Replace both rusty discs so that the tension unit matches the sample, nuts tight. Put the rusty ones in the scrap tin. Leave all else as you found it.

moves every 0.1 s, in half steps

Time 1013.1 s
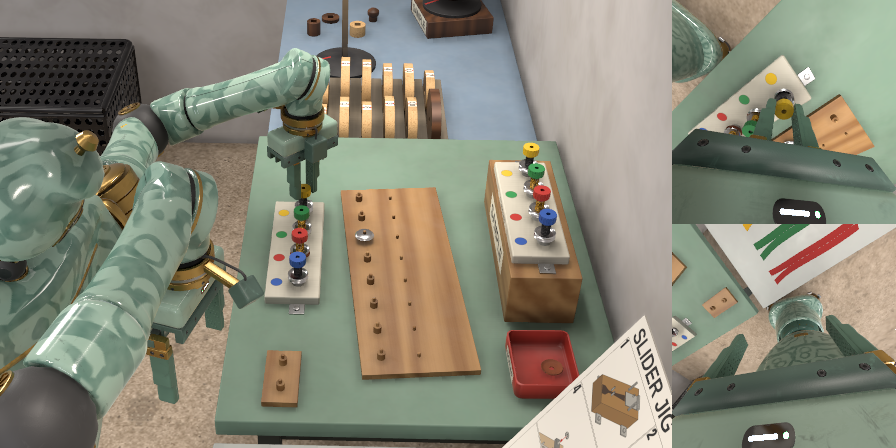C537 R459698445500600501467501406110e441645375 L488738581500600500580499560023e421713589

hold
hold
L500498500500454500510
L500496500500408500500
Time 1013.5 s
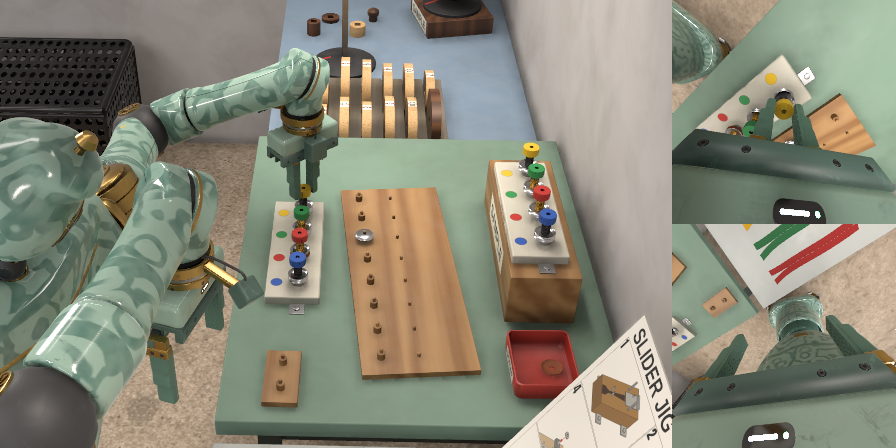C537 R459698445500600501467501406110e441645375 L488738581500600500574500567034e421712589

L500496500500386500500
L497498501500384500500
L497498501500384500500
L499498502501384498500e490484502
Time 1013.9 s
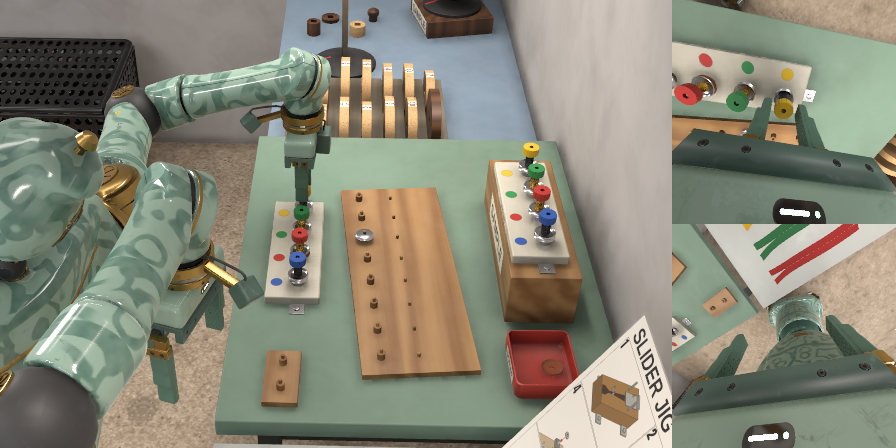C537 R459698445500600501467501406110e441645375 L488738581500600500500500600033e418704590

L500500500501386498500e496498500
L498500499500386500500e503506499
L498500499499386502500e500502500
L500498500500386500500e500502500
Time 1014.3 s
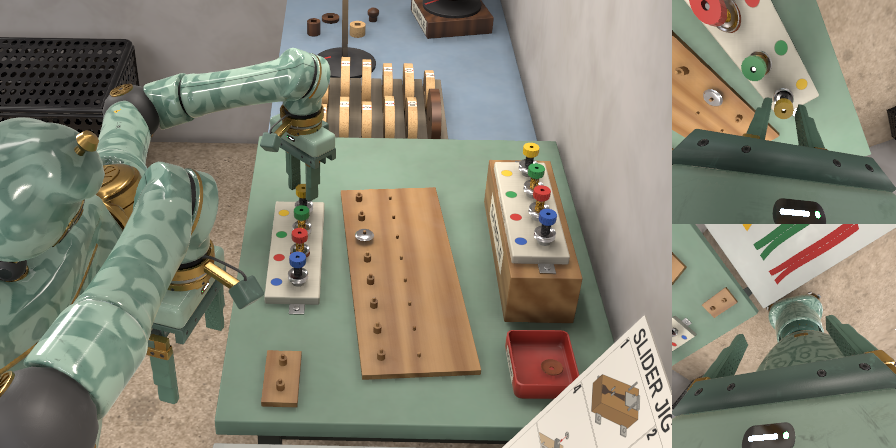C537 R459698445500600501467501406110e441645375 L488738581501600500426501568033e418704590

L498498499500386500500e500498500
L498500499500386500500e500498500
L500500500500384500500e500498500
L500498500500384500500e500504500
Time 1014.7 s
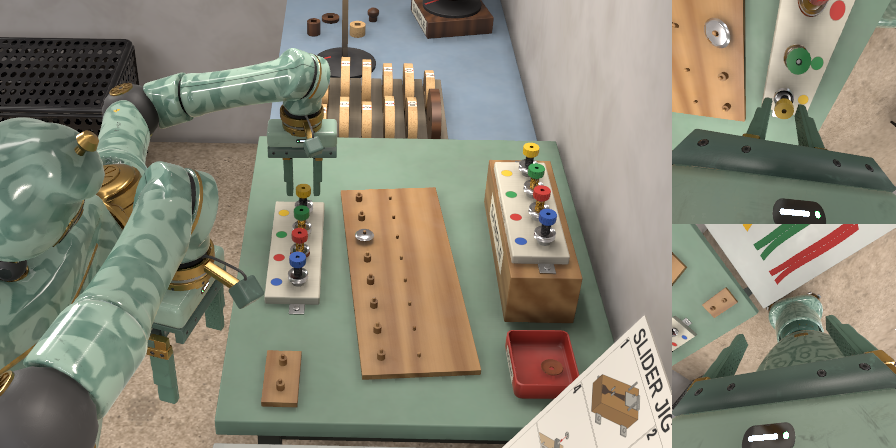C537 R459698445500600501467501406110e441645375 L488738581501600500400501491033e418704590

L498498499500386500500e500502500
L498500499499386502500e504500500
L497500501499384502500e500500500
L500500500500386500500e500502500
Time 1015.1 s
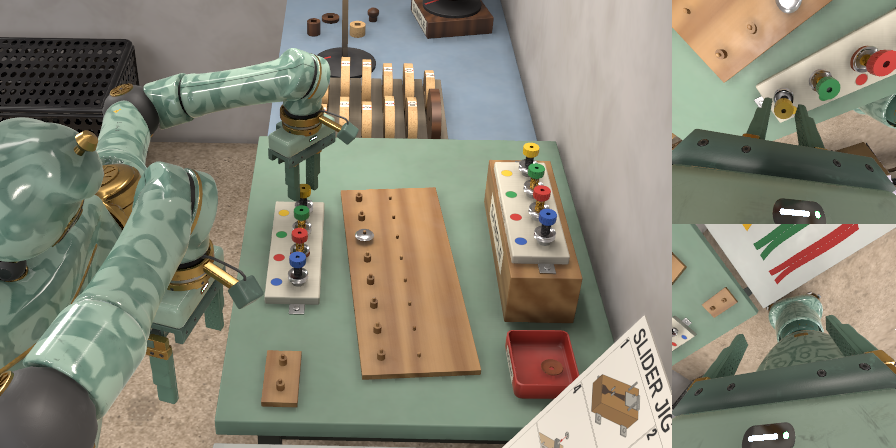C537 R459698445500600501467501406110e441645375 L488738581501600500439500420033e418704590

L500498500500386500500e500500500
L498498499500384500500e500500500
L498500499500384500500e500498500
L500500500500386500500e500500500
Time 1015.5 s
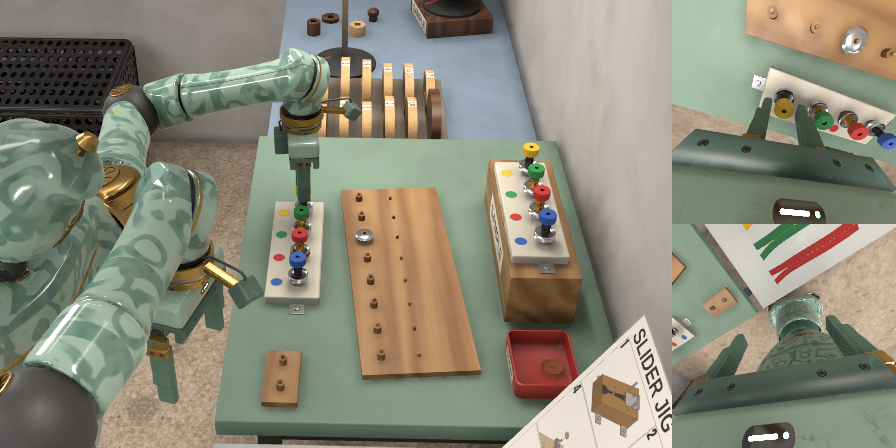C537 R459698445500600501467501406110e441645375 L488738581501600500518500402033e418704590

L497498501500386500500e500498500
L498500499500384500500e500500500
L500500500500384500500e500500500
L500498500500390500500e500504500
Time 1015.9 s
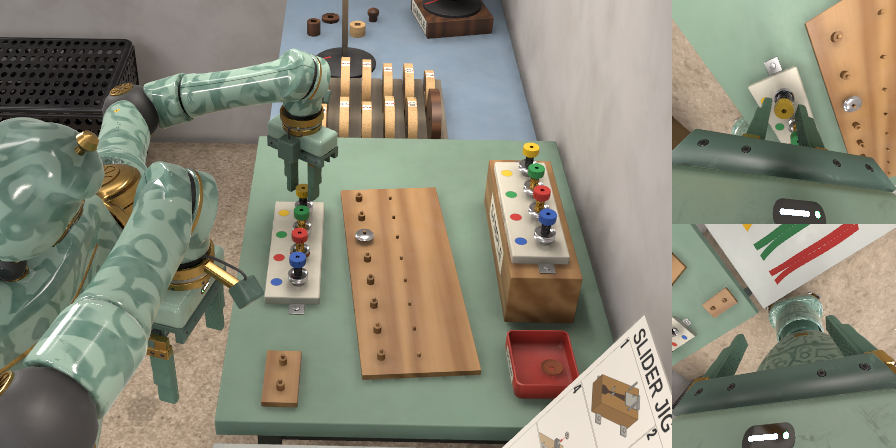C537 R459698445500600501467501406110e441645375 L488738581501600500585500447033e418704590

L498498499500422500500
L498498499500466500476
L498500499500530500500
L498500499498584499500e508528497
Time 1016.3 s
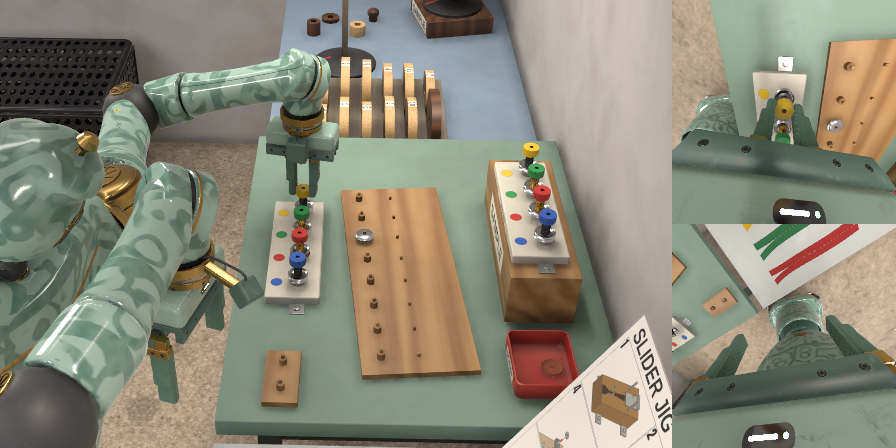C537 R459698445500600501467501406110e441645375 L488738581501600500595500470023e418704590

L498500499498610499500
L500500500500614500500
L500500500500616500500e503512499
L500500500500616500500e500504500
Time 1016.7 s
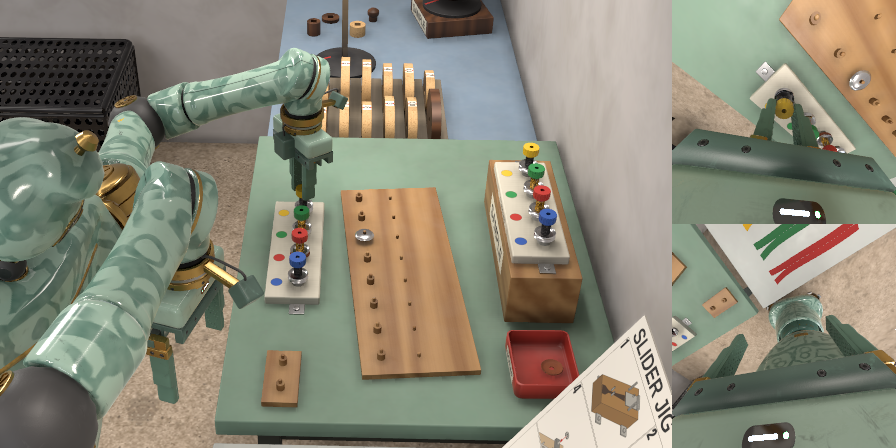C537 R459698445500600501467501406110e441645375 L488738581500600500545500410023e420709589

L500500500500616500500e500502500
L500500500498616499500e497498501
L500500500498614499500e497496501
L500500500500616500500
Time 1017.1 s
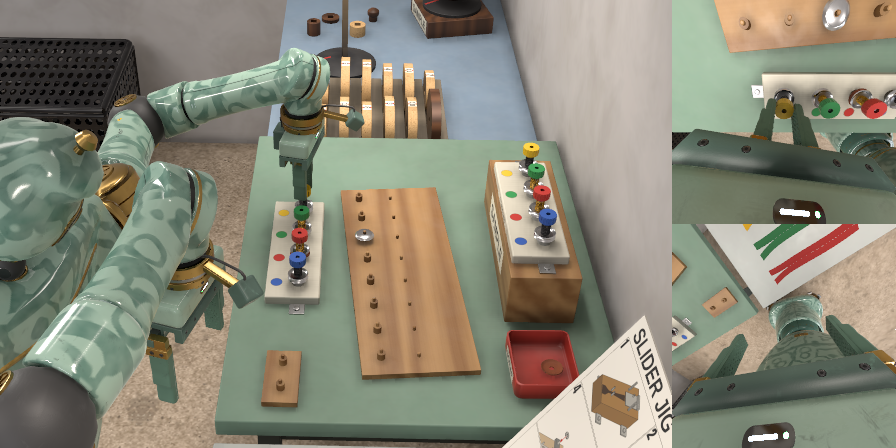C537 R459698445500600501467501406110e441645375 L488738581500600500464500407023e420709589

L500500500500616500500e500504500
L500500500498614499500e497498501
L500498500498614499500e500500500
L498498499498614499500e498506499
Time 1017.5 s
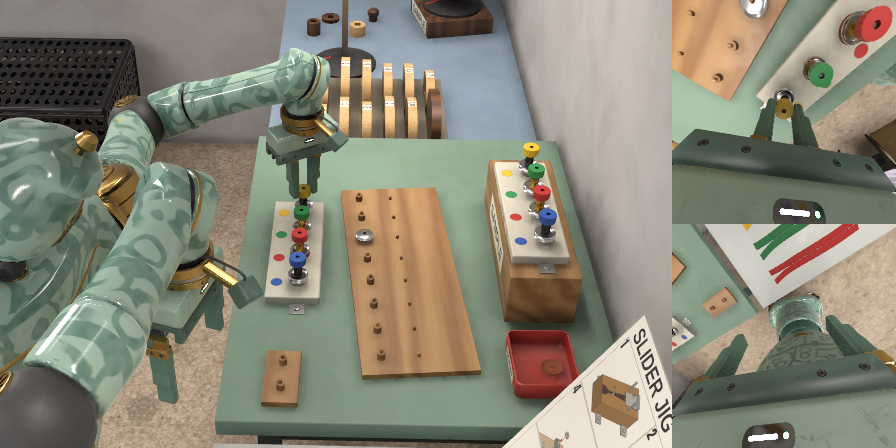C537 R459698445500600501467501406110e441645375 L488738581500600500407500464023e420709589

L499498497498616499500e500502500
L501498498500616500500e499494502
L501498498501616498500e497496501
L498498499500614500500e497498501
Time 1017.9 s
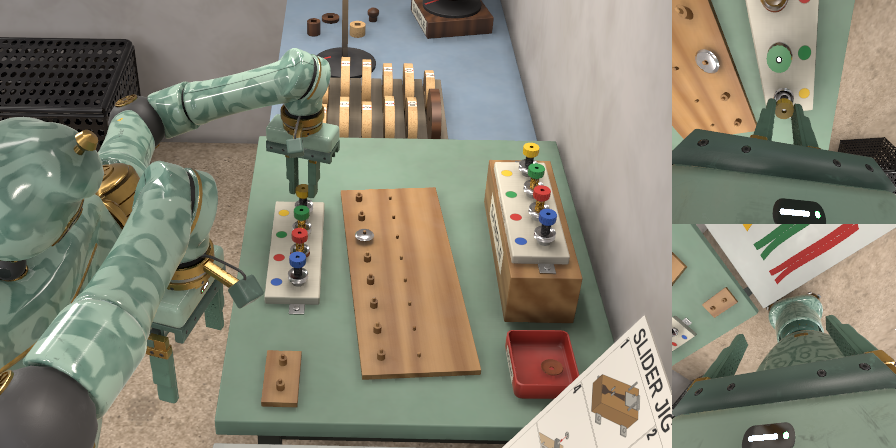C537 R459698446500600501467501406110e441645375 L488738581501600500411500545023e420709589

L498498499498616499500e500500500
L498498499498616499500e500500500
L500498500500616500500e497500501
L500498500501614498500e500500500
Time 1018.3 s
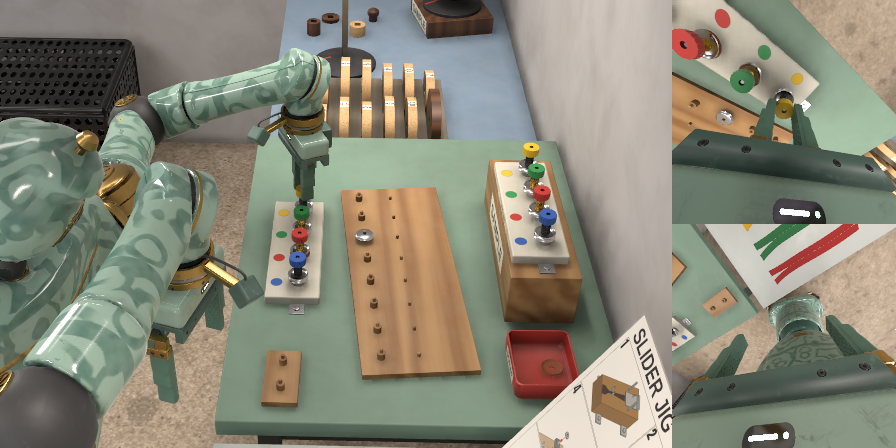C537 R459698445500600501467501406110e441645375 L488738581500600500473500596023e420709589

L500498500499614497500e498504499
L500498500498616499500e503506499
L500498500500616500500e505510498
L500498500500610500500
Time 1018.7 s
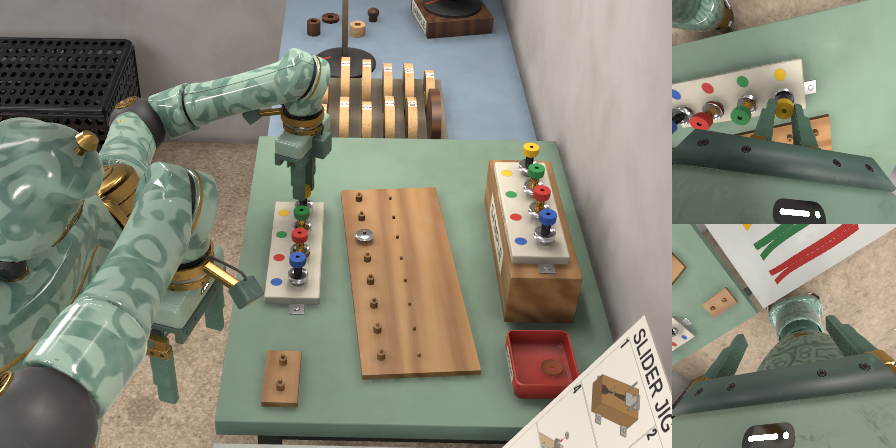C537 R459698445500600501467501406110e441645375 L488738581501600500553500585023e420710589

L500498500498578499500
L500498500498542499500
L500498500500516500500
hold
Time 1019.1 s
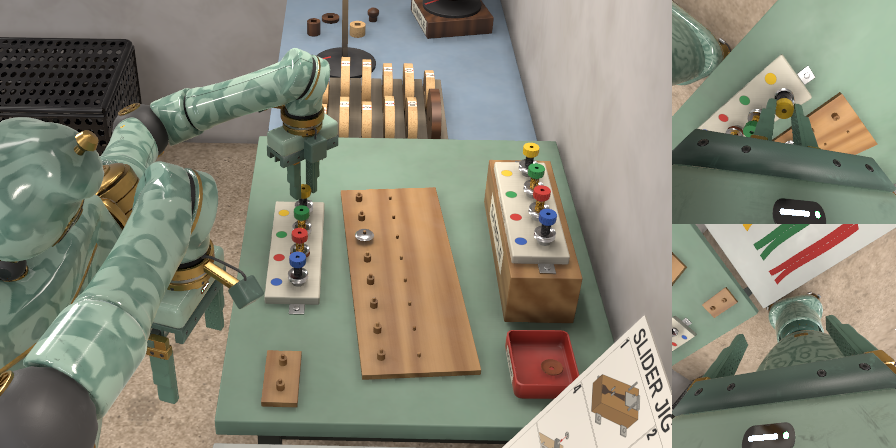C537 R459698445500600501467501406110e441645375 L488738581501600500581500559022e421713588

hold
L500498500500454500511
L499496502500408500500
L497496501500386500500
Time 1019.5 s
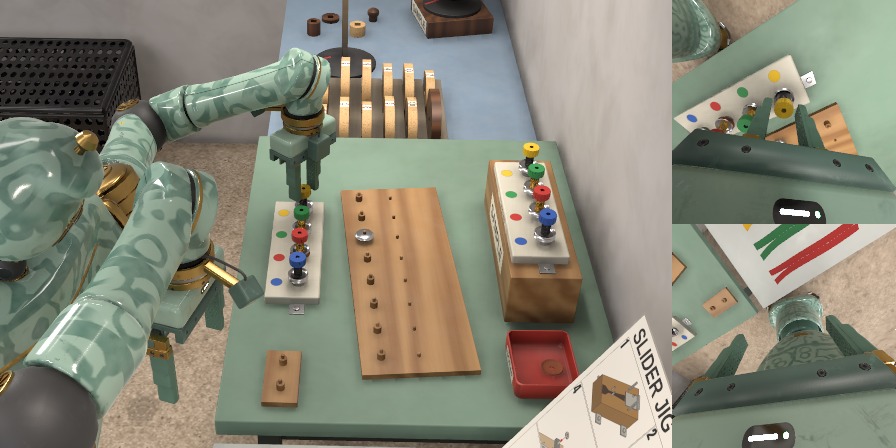C537 R459698445500600501467501406110e441645375 L488738581501600500559500581033e420710589

L497498501500384500500
L500500500502386501500
L500498500502386501500e492482503
L498498499500386500500e496500500
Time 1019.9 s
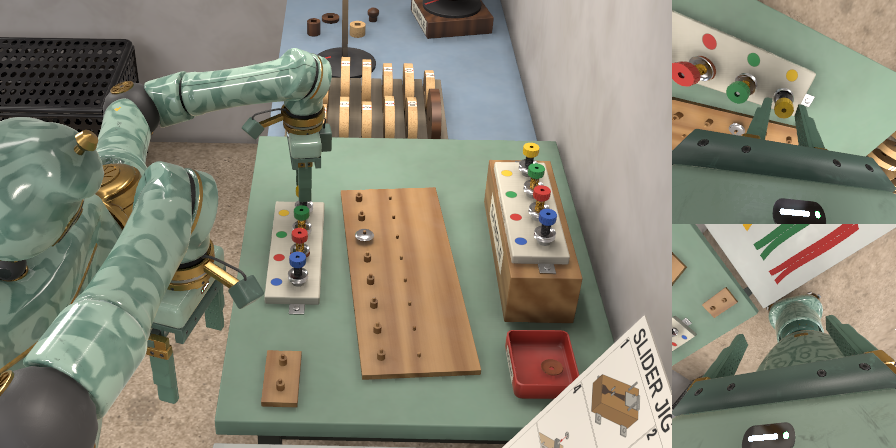C537 R459698445500600501467501406110e441645375 L488738581500600500480500598033e418703590

L497500501500386500500e498508499
L500500500500386500500e500502500
L500498500500386500500e500502500
L498498499500386500500e500500500
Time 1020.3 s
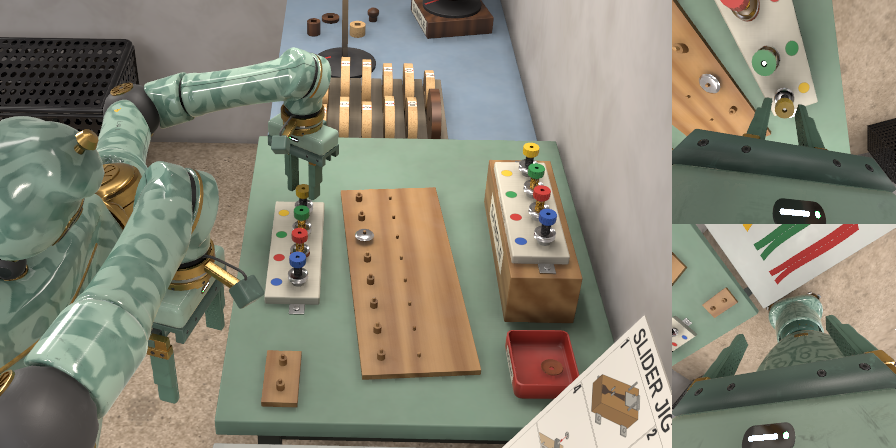C537 R459698445500600501467501406110e441645375 L488738581501600500414501552033e418704590

L498500499500384500500e503504499
L500500500502386501500e500502500
L497500501500384500500e500496500
L498498499500386500500e500498500
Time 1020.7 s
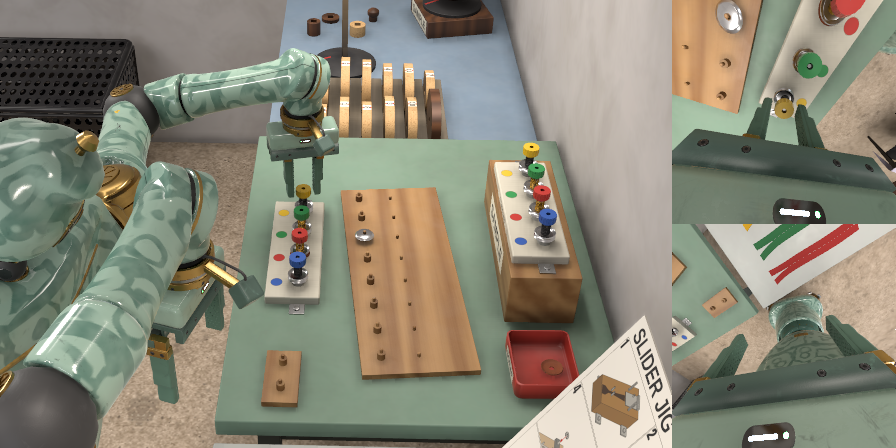C537 R459698445500600501467501406110e441645375 L488738581501600500404501471033e418704590

L498498499500386500500e500502500
L500500500500386500500e500500500
L500500500500384500500e500502500
L497500501500384500500e500498500
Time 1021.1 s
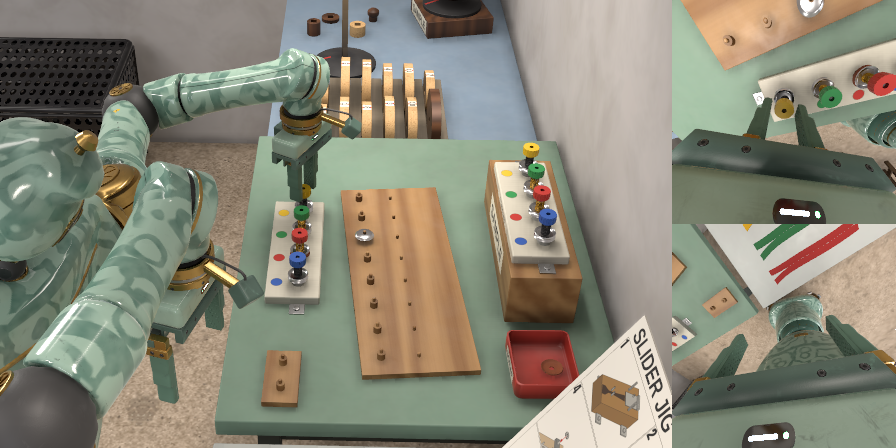C537 R459698445500600501467501406110e441645375 L488738581501600500457501410033e418704590

L500498500500384500500e500502500
L498498499500384500500e500498500
L498500499500384500500e500502500
L500500500500386500500e500498500
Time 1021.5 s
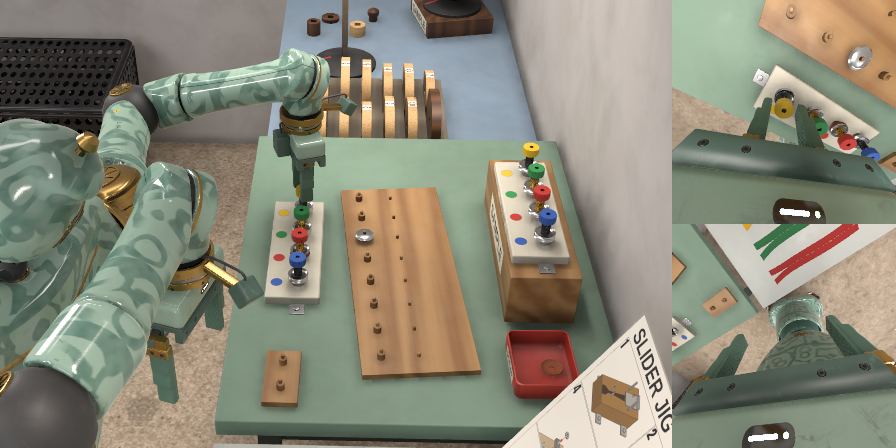C537 R459698445500600501467501406110e441645375 L488738581501600500538500407033e418704590

L500498500498384499500e500502500
L498498499498384499500e500498500
L498500499500392500500e500498500
L497500501500422500500
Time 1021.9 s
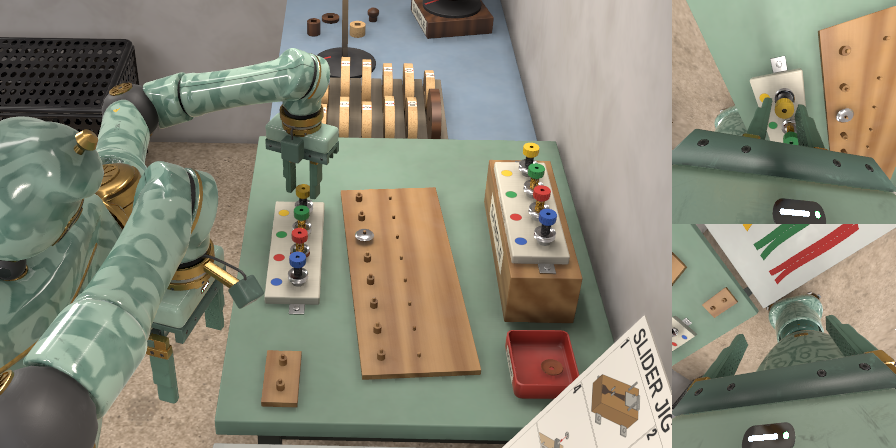C537 R459698445500600501467501406110e441645375 L488738581501600500593499464033e418704590

L500498500500466500477
L500498500500530500500
L498500499500584500500e505528498
L498500499500610500500
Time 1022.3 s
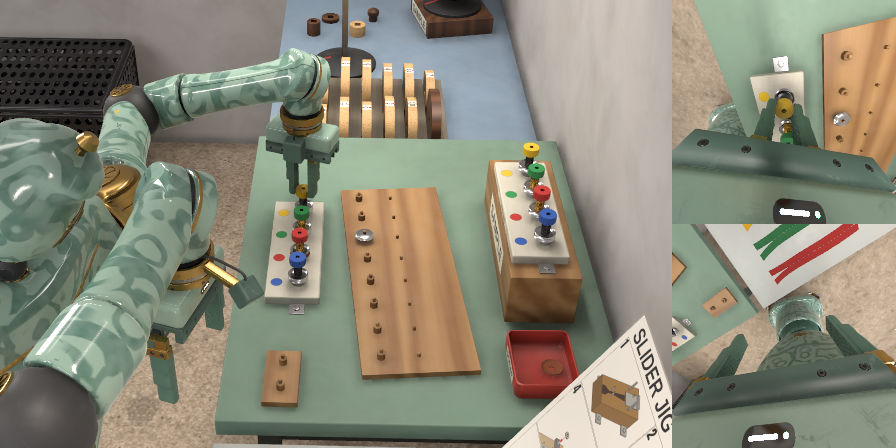C537 R459698445500600501467501406110e441645375 L488738581501600500588499453022e418706590

L498500499500616500500
L498500499500616500500e505514498
L498500499498616499500
L498500499498616499500e500502500
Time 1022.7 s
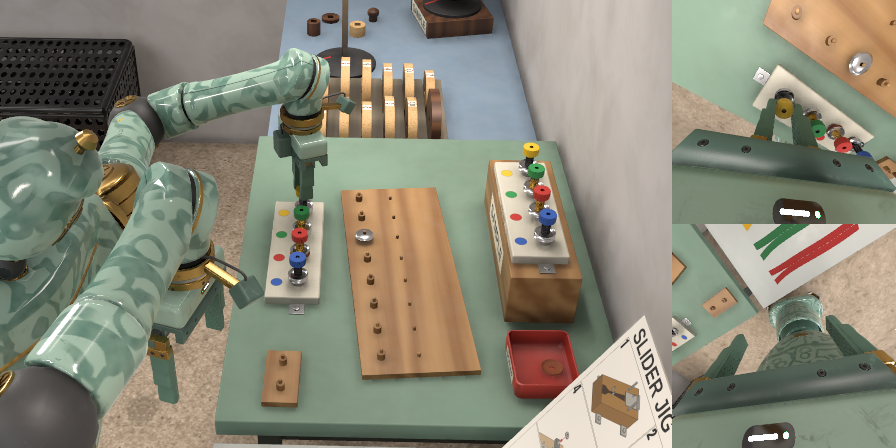C537 R459698445500600501467501406110e441645375 L488738581501600500524500403022e420710589

L498500499500614500500e497496501
L498500499500614500500e497496501
L498500499500616500500e500500500
L498500499500616500500e500502500
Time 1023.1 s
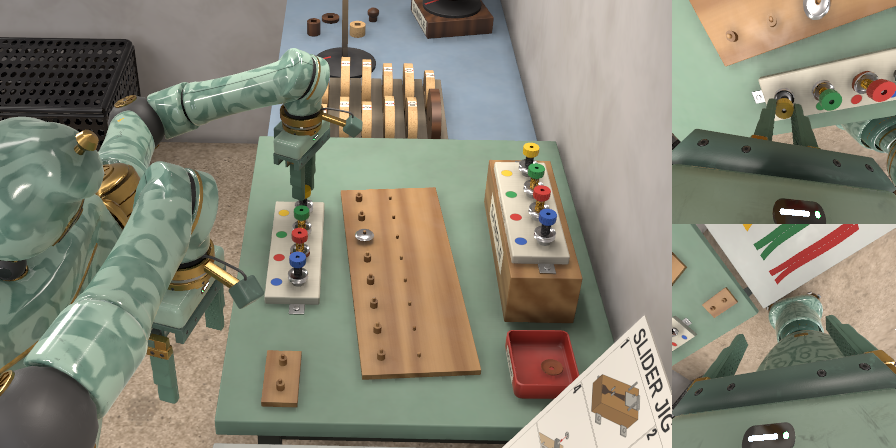C537 R459698445500600501467501406110e441645375 L488738581501600500444501417022e420709589

L498498499500616500500e500500500
L498498499500614500500e497498501
L498498499500614500500e497496501
L498498499500614500500e500500500
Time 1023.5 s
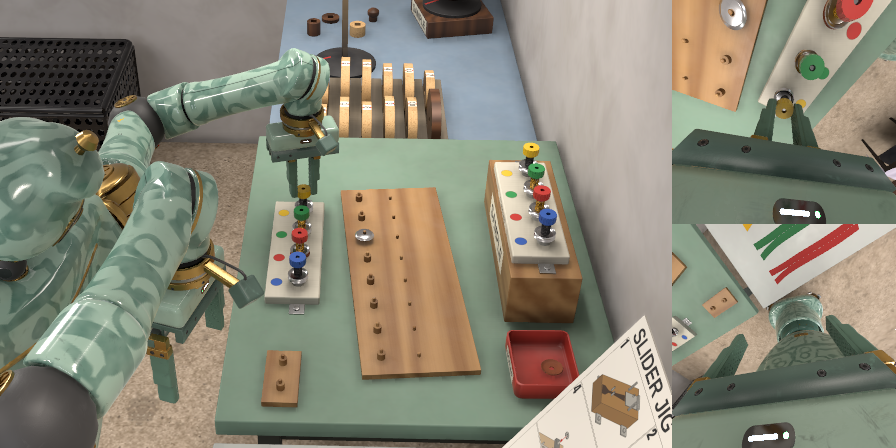C537 R459698446500600501467501406110e441645375 L488738581501600500401501486022e420709589

L498498499500612500500e500502500
L498498499500598500500e500500500
L498498499500584500500e497498501
L498498499500576500500
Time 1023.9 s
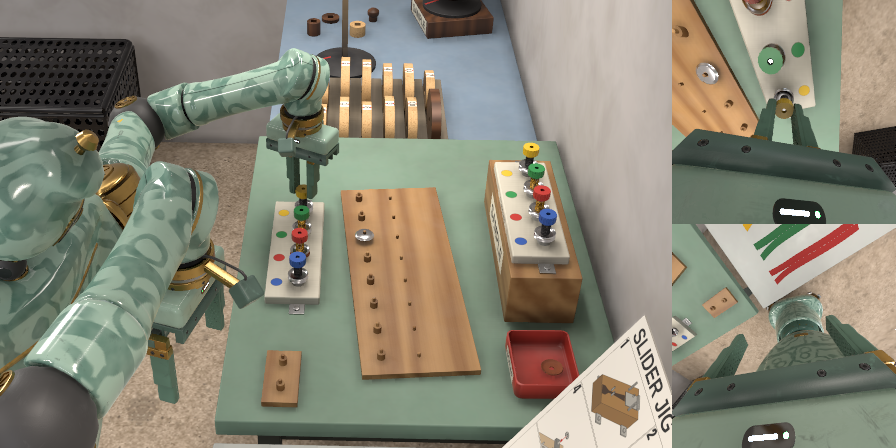C537 R459698445500600501467501406110e441645375 L488738581501600500416501555022e420709589

L498498499500574500500e500502500
L498498499500574500500e497496501
L498498499500572500500
L498498499500492500500e500500500
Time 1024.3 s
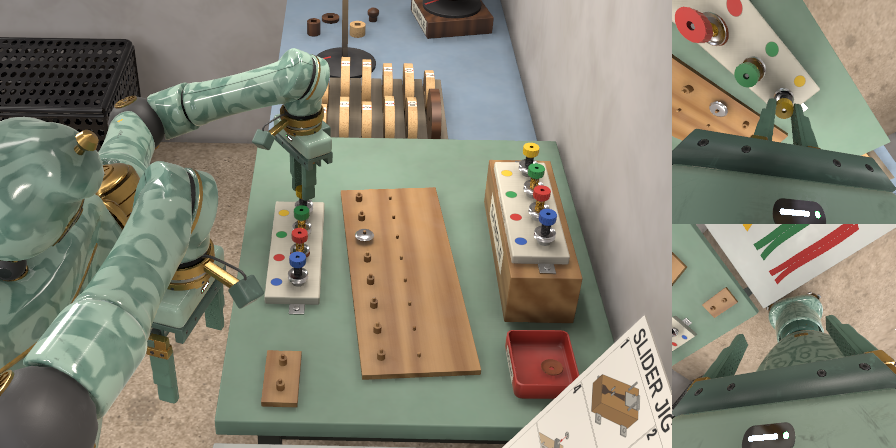C537 R459698445500600501467501406110e441645375 L488738581501600500454500589022e420710589

hold
hold
hold
hold
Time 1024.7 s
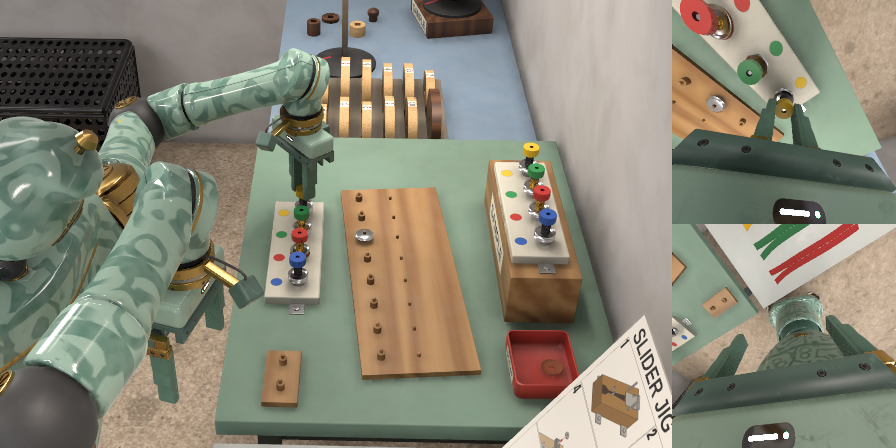C537 R459698445500600501467501406110e441645375 L488738581501600500441500581022e420710589

L500498500500496500520
hold
hold
L497500501500500500500
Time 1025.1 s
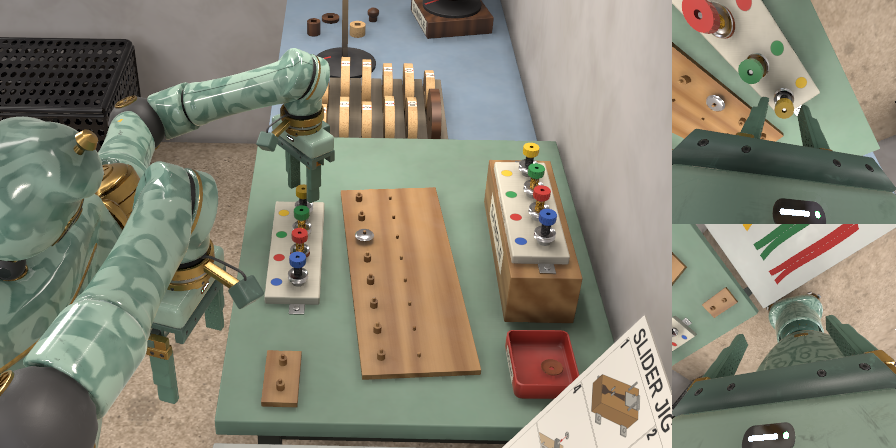C537 R459698445500600501467501406110e441645375 L488738581501600500440500580042e420710589

L497498501
L498492499
L500484496
L500466478
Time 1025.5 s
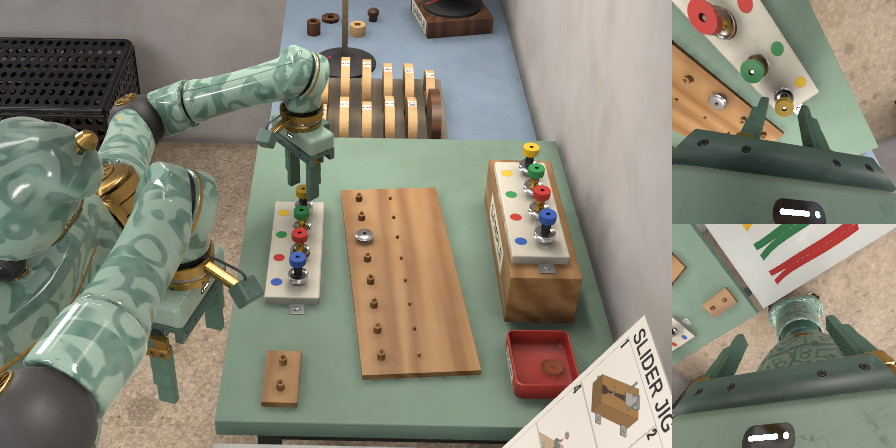C537 R459698445500600501467501406110e441645375 L488736581501600500440500580042e420708589

L499452453
L499452421
L500464402
L500486393
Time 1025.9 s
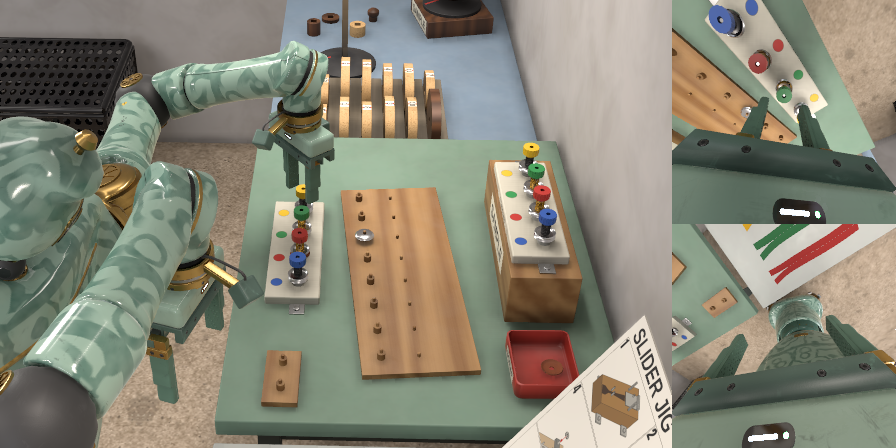C537 R459698445500600501467501406110e441645375 L488728564501600501440500580042e423700590

L499506399
L499522430
L498528463e514516498
L497520487e503520499
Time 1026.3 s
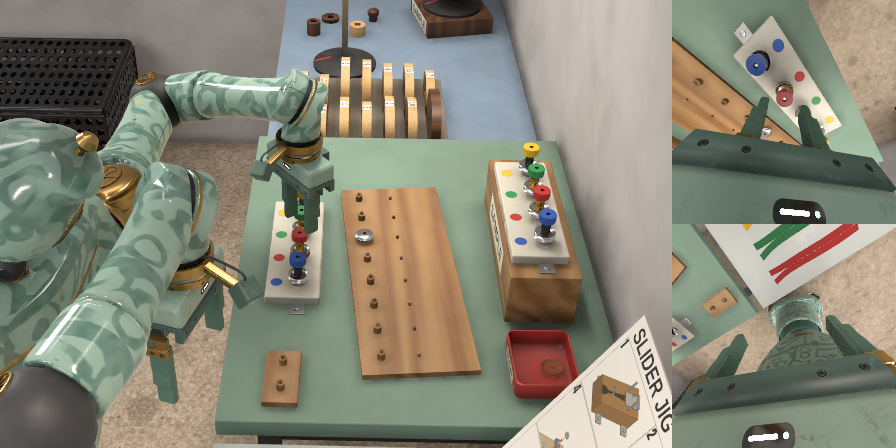C537 R459698445500600501467501406110e441645375 L487732551500600501441500580042e429699590

L499508497
hold
hold
hold
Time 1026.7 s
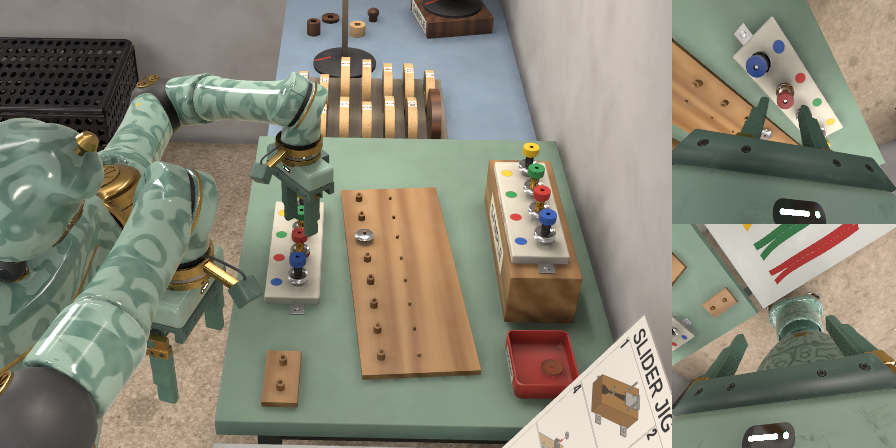C537 R459698445500600501467501406110e441645375 L487733551501600500440500580042e429701590

hold
hold
L497510501500544500500
L496524500499588502500
L496528498499608502500
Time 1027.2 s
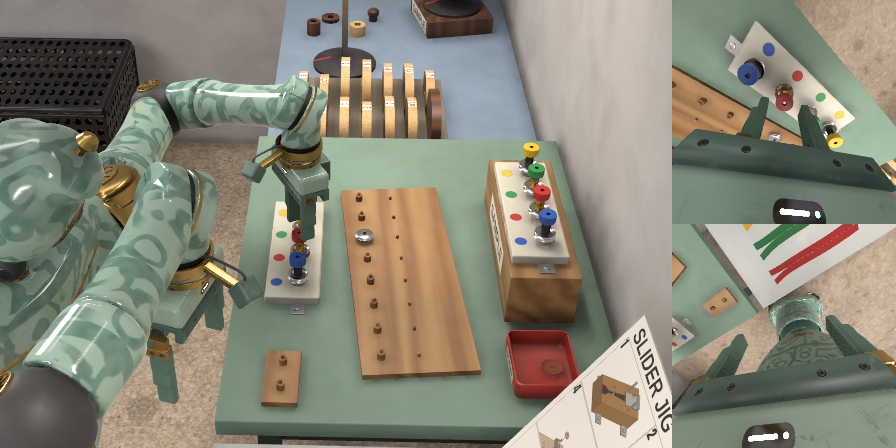C537 R459698445500600501467501406110e441645375 L487735551500600500467500594042e429703590

L498522499498604499500
L498514499499568497500
L498506499500526500468
L498502499
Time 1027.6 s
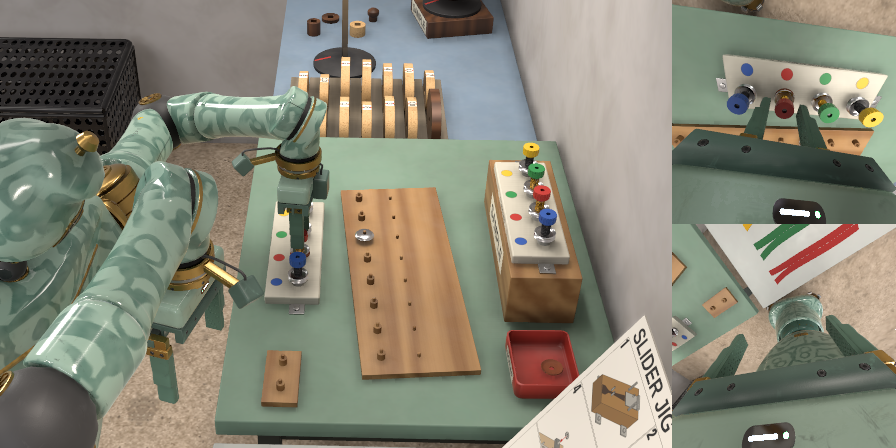C537 R459698445500600501467501406110e441645375 L487739551500600500517500599024e429709589

hold
hold
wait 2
L498500499500454500500
L500500500500408500500
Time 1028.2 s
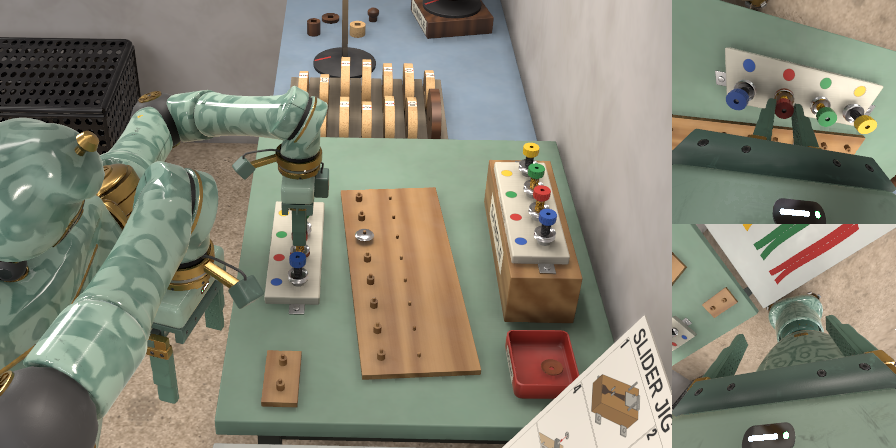C537 R459698445500600501467501406110e441645375 L487739551500600500496500600023e429708590

L500500500500386500500
L500500500500384500500
L500500500500386500500e497488501
L498500499502388501500e499502502
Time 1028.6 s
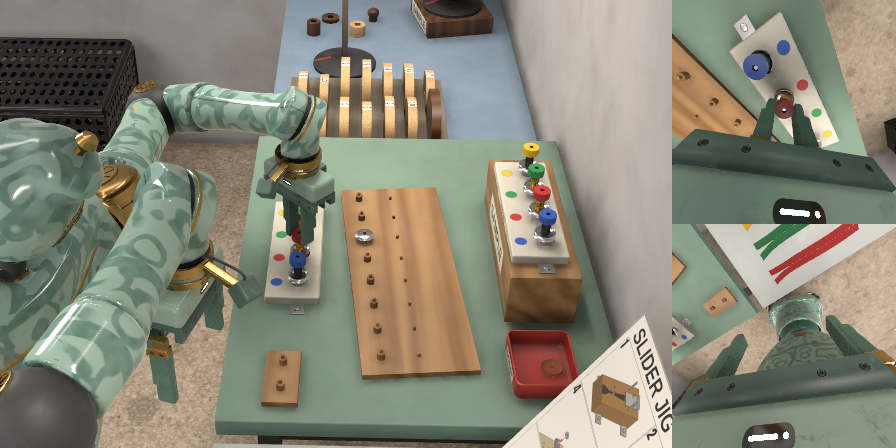C537 R459698445500600501467501406110e441645375 L487739551501600500424501565023e427703590

L500500500502388501500
L500500500500386500500e503496499
L500500500500386500500e503502499
L501500498499386502500e502506501
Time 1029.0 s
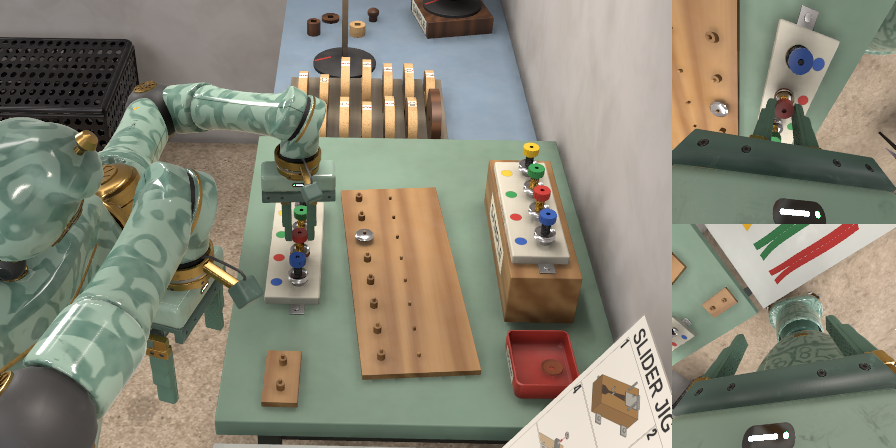C537 R459698445500600501467501406110e441645375 L487739551501600500401501488023e427703590

L501500498499388502500e502502501
L501500498499388502500e502502501
L501500498499386502500e503498499
L501502498500386500500e499500502
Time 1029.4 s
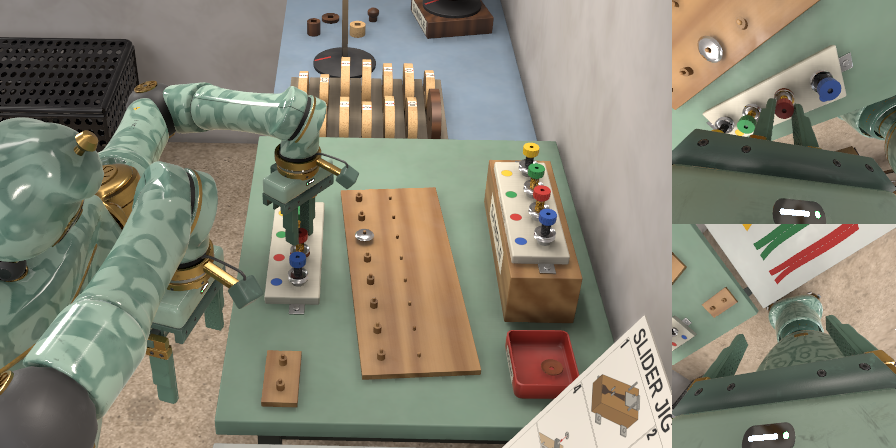C537 R459698445500600501467501406110e441645375 L486739551500600500441500419023e427703590

L501502498500386500500e500502500
L500502500500388500500e500500500
L500502500500388500500e501498498
L500502500500388500500e500502500
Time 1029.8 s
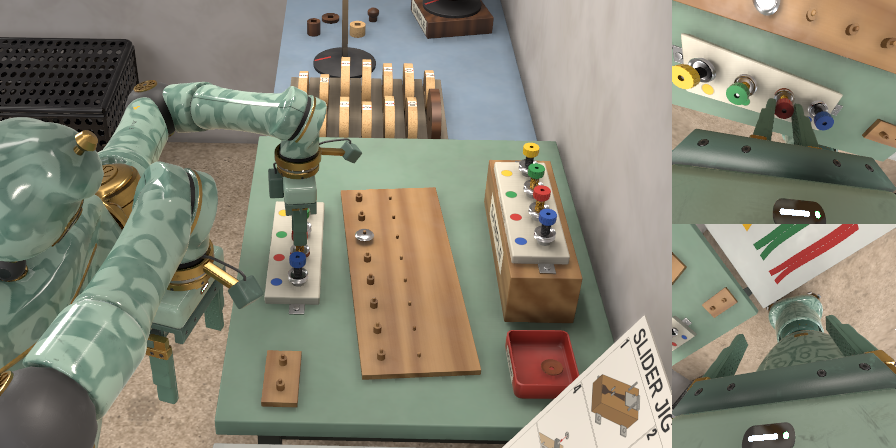C537 R459698445500600501467501406110e441645375 L486739551500600500518500402023e427703590

L502502501500386500500e500504500
L502502501500388500500e500500500
L502502501500388500500
L502502501500392500500e500494500
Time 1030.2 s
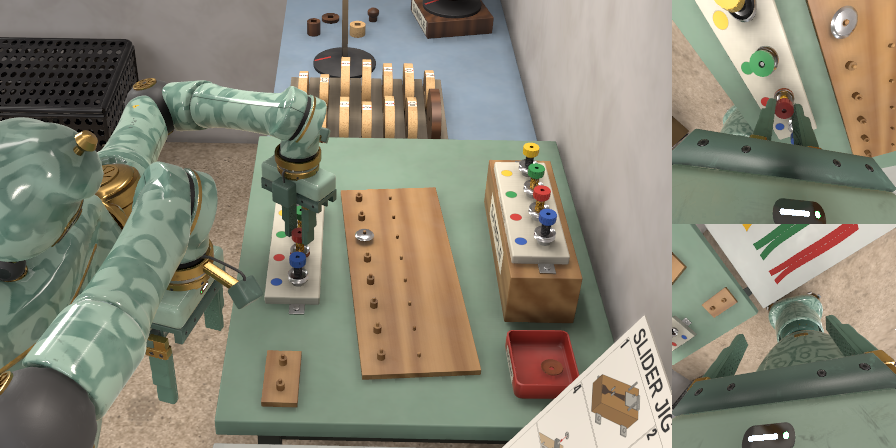C537 R459698445500600501467501406110e441645375 L486739551500600500584499446023e427702590

L500502500500424500500
L500502500500458500500
L500502500500482500500
hold
